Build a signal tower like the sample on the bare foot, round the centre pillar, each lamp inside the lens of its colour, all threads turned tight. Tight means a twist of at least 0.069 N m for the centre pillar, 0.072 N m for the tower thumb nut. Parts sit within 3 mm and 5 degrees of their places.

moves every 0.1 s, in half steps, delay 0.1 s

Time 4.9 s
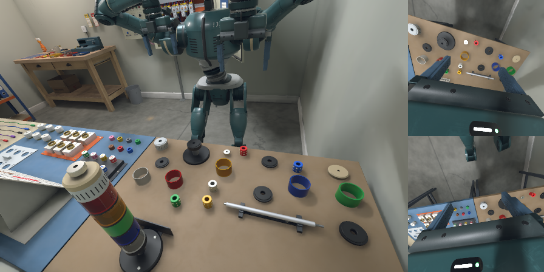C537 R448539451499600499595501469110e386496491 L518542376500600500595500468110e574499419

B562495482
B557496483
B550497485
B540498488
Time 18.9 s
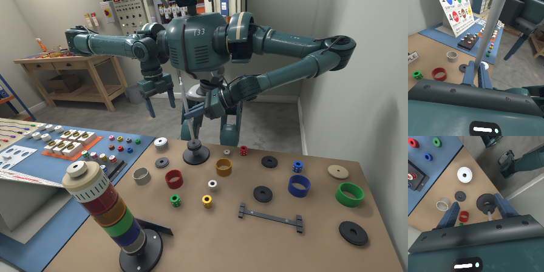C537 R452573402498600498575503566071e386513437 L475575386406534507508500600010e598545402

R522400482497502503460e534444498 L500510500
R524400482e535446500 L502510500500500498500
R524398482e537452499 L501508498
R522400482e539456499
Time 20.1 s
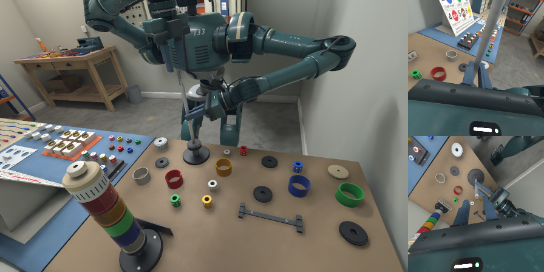C537 R476538385499600500574500567031e417498428 L475576386406534508508500600010e598545402

R501514498
R500506498
hold
hold
L501508498500500498540
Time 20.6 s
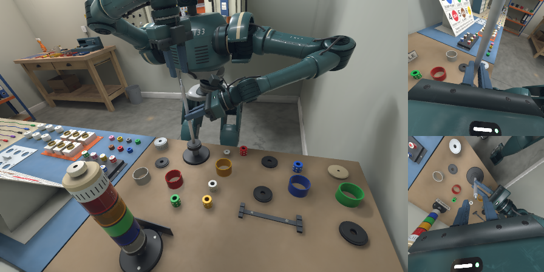C537 R476540385500600500574500567031e416499428 L475576386406534508508500600010e598545402

L501508498500500498540
L500504498500500500540
L500500500500500500540
L500498500500500500540
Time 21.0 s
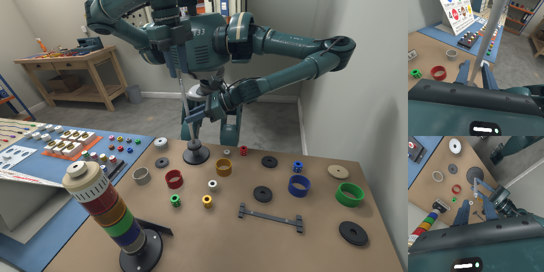C537 R476540385500600500574500567031e416499428 L475577386406534508508500600037e598545402

L500498500500500500536
L500500500
hold
hold
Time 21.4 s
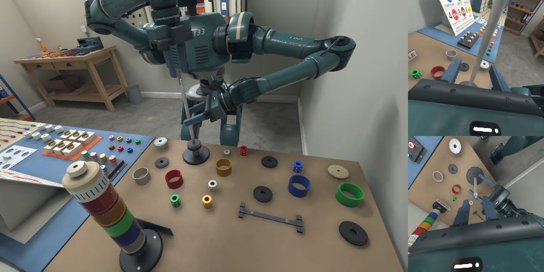C537 R476540385500600500574500567031e416499428 L475577386406534508508500600073e598545402

hold
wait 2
L500502500500500498500
L500510500499500494500
L498520500500500490500
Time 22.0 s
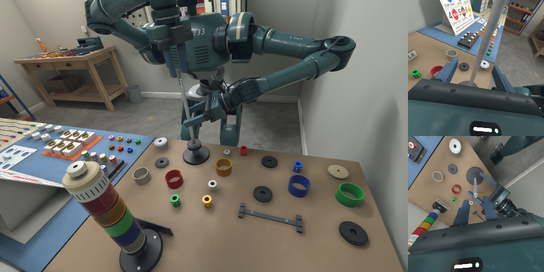C537 R476540385500600500574500567031e416499428 L475577386407535507508500600078e598544401

L498540499500500482500
L497560497497500472500
L499574496497500464500
L499580496497500462500
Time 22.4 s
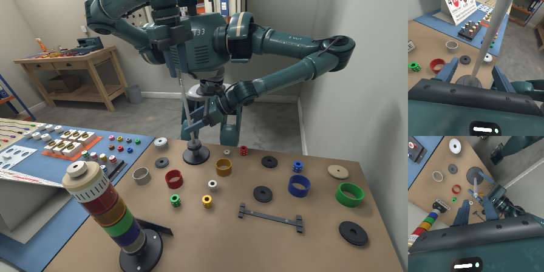C537 R476540385500600500574500567031e416499428 L474587386414550507508500600078e593543396

L501576496496500468500
L501570498499498478500e472506476
L502562500499498488500
L500554500499500496500
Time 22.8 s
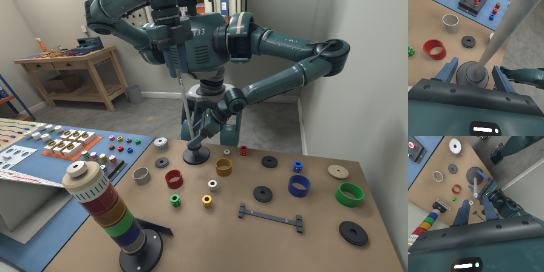C537 R476540385500600500574500567031e416499428 L475601385425566506508500600078e588544391

L500540500
L500526500500500500470
L502512500
hold
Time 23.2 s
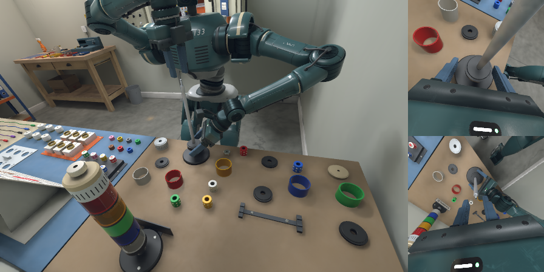C537 R476540385500600500574500567031e416499428 L474611385426567506508500600072e586548390

hold
hold
hold
hold
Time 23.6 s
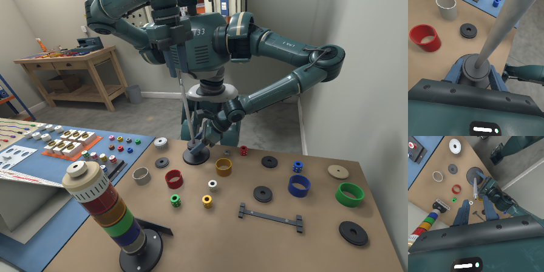C537 R476540385500600500574500567031e416499428 L475611386426567506508500600055e586548390

hold
R500508498 L500500492500500500490
R501520496500500500495
R501536496
R501548498
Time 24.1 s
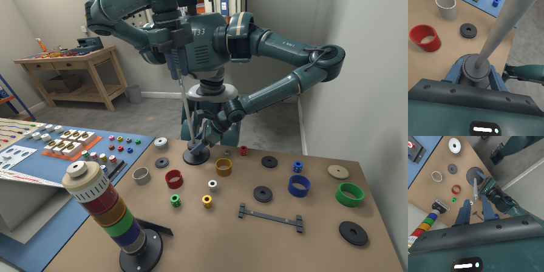C537 R476544384500600500574500567026e416501427 L475611386426567507509500600055e586548390

R500554498e490516494
R500554498
R500542498
R500526498500502500474
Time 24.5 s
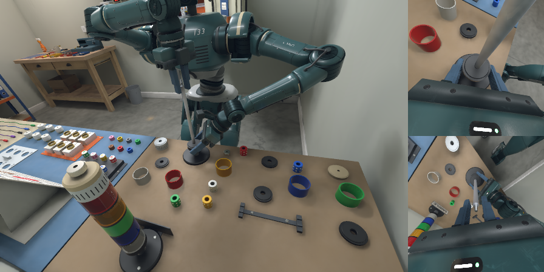C537 R476554384500600500574500567026e414505426 L475611386426567507509500600055e586547390

R500512498
R500504500500500500500
hold
hold
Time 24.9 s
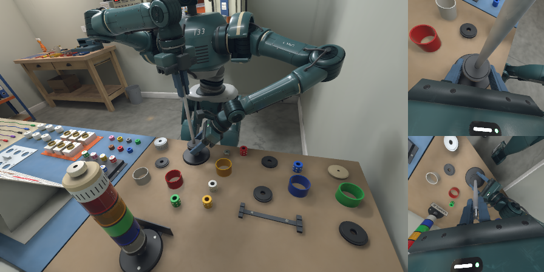C537 R476556384500600499574501567011e414505425 L475611386426567507509500600055e586547390

hold
R500500500502508500500
R500500500502546500500
R500500500502588500500
R500500500502610500500
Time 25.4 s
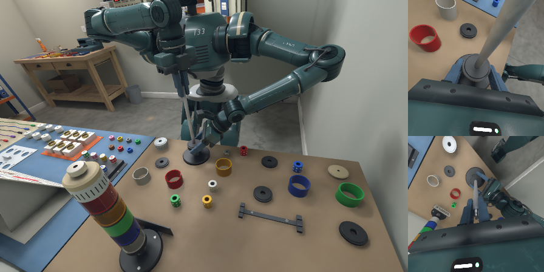C537 R476556384499600499587501549011e414504426 L475611386426567507509500600055e586547390

R500500500504614499500e507474511
R500500500504614499500
R500500500502614500500
R500500500502616500500
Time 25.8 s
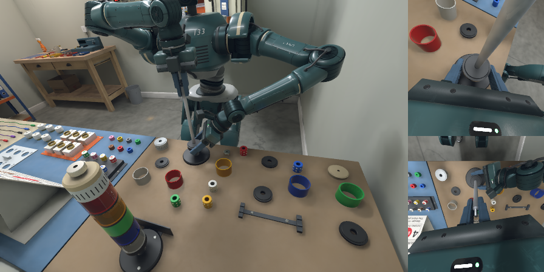C537 R476556384499600499598500478011e415500428 L475611386426567507509500600055e586547390

R500500500502616500500e511474512
R502502500502614500500
R502502500502614501500
R502502500502614501500e518470516
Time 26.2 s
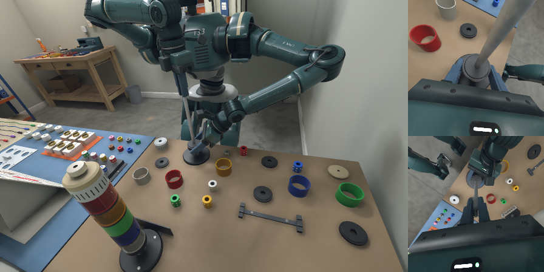C537 R476556384500600499538500408011e418493431 L475611386426567507509500600055e586547390

R502502500502614501500
R500502502502614501500
R500502502502614501500
R502502501504614501500e529472518
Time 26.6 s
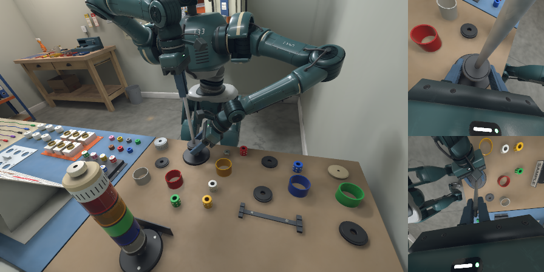C537 R476556384500600499457499410011e422487434 L475611386426567506508500600055e586547390

R502502500504614501500
R502504500504614501500
R502504500504614501500
R502504500504614501500
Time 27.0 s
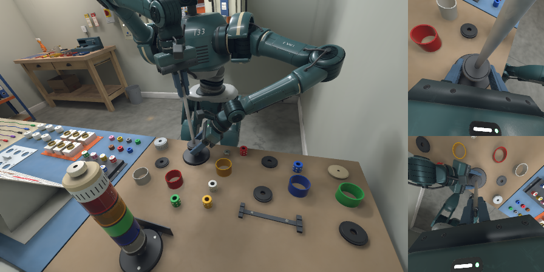C537 R476556384500600499404499472011e428482438 L475611386426567506508499600055e586548390

R502504500504614499500e516490508
R502504500502616500500e502498501
R502504500502614500500e497504497
R500504500502614500500e495506495
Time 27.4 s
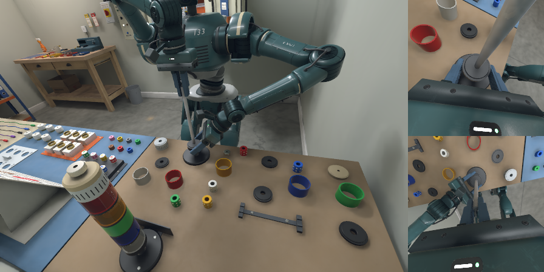C537 R476556384499600499415500553011e431480440 L475611386426567507508500600055e586548390

R500504500502614500500e497504497
R500504500502614500500e499502496
R500504500504614499500e504498499
R500504500504614499500
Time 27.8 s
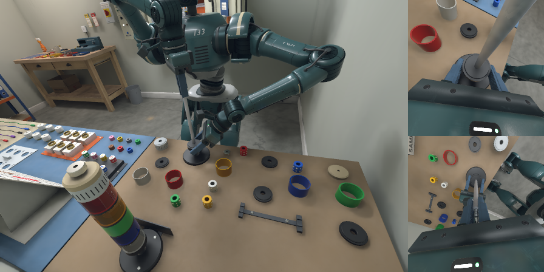C537 R476556384500600499484501599011e431480440 L475611386426567507509500600055e586547390

R500504500502606501500
R500504500502568501500
R500504500502526501500
hold
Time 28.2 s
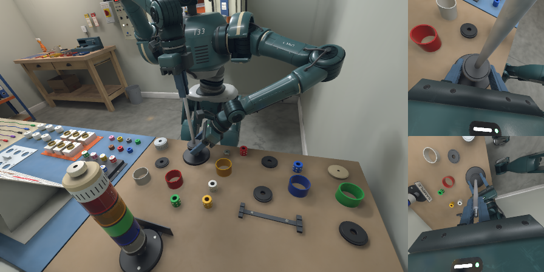C537 R476556384500600499544501590011e435477442 L475611386426567507509500600055e586547390

hold
R499504502502498500510
R499504502502498500509
hold
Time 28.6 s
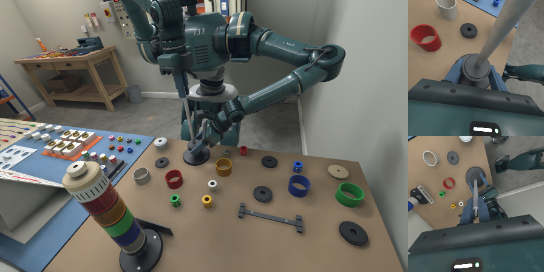C537 R476556384500600499544501590021e435477442 L475611386426567507509500600055e586547390

R500500498
R500500498500492500500
R500500498500452500500
R500500500500410500500
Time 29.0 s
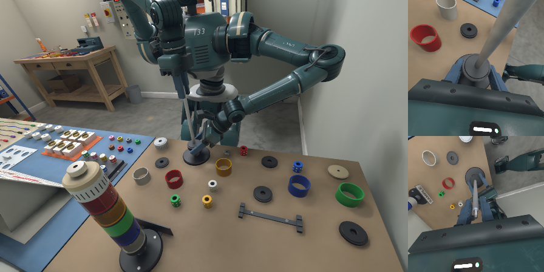C537 R476556384500600500538500592020e434478441 L475611386426567507509500600055e586547390

R500500500500390500500
R500500498498386499500
R500500498498384499500
R498500500500384498500
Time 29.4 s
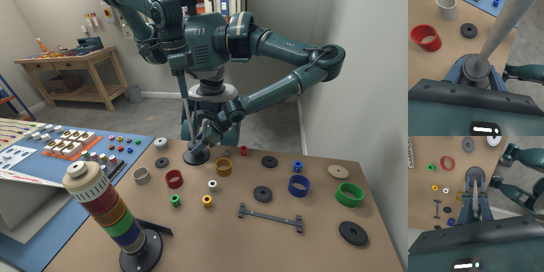C537 R476556384500600499460500592020e426484437 L475611386426567507509500600055e586547390

R500500500500384498500
R500500498498386499500
R500500498498386500500
R498500500498384500500e485524487
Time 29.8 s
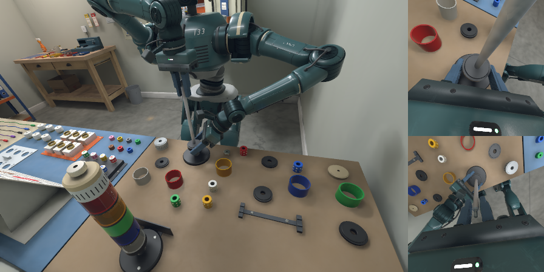C537 R476556384500600500409500540020e421488433 L475611385426567507509500600055e586547390

R500500500500384498500
R500500500500386498500
R500500498500386498500
R500500500498384499500
